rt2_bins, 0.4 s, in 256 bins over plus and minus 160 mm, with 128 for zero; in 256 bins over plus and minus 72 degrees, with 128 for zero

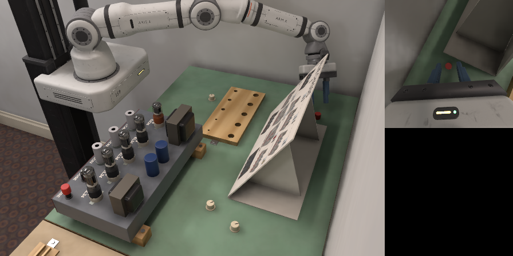R 816 197 69, 26 -46 -85, -87 -49 0, 37. Base. Camera 902 -896 795, -36 69 -62, 90 42 -6

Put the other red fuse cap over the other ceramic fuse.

0 129 127 118 128 128 128 168 128 128 128
